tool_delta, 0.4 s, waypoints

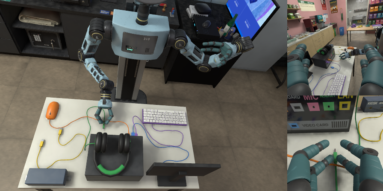R -62 1037 495, 2 45 -89, -100 2 -1, 21, tips 19 -19 130, 19 18 130, -19 10 129, -19 -10 129. L 445 601 695, -91 7 -42, -40 14 90, 112, tips 19 66 131, 19 -66 131, -19 -66 131, -19 66 131. Base. Camera 1084, 14 82 56, 99 -17 0

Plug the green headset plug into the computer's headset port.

R512500479502519498502t500499501i500501501m500509502r500491502 L500500500
